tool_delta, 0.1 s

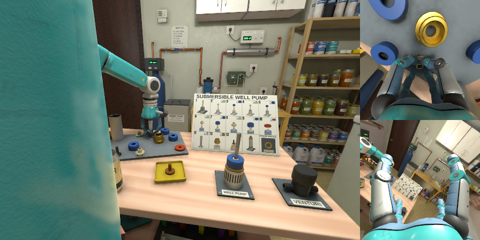R 246 -290 67, -21 7 97, 95 25 19, 126, tips 0 -73 123, 72 0 123, 0 72 123, -72 0 123. L -131 278 635, -2 100 0, 13 0 -99, 13, tips 0 12 124, 13 0 124, 0 -14 124, -13 0 124. Base. Head 60 19. Camera 309, 0 33 95, 100 0 0

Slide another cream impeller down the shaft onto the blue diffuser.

R500500500 L500500500500500500487t500489493i485500491m500516491r516500490 B500500500
